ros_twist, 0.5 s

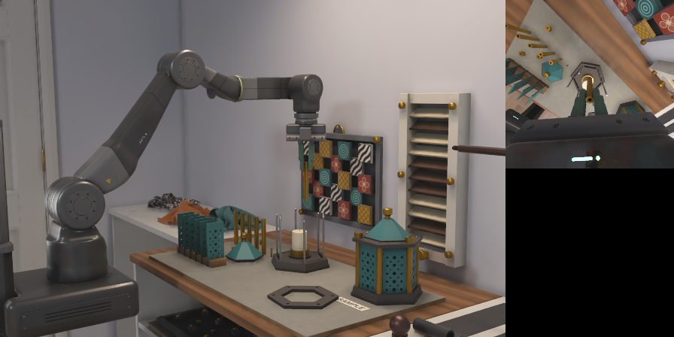R 716 -59 1109, 0 0 -100, 75 -66 0, 13. Base. Camera -364 -1486 1325, 53 84 -12, 85 -53 -1

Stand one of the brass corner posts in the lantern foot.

twist: {linear: {x: 0.039, y: -0.049, z: -0.046}, angular: {x: 0.00, y: 0.00, z: 0.00}}
gripper: {position: 0.007}
cmd_vel: {linear: {x: 0.000, y: 0.000}, angular: {z: 0.000}}
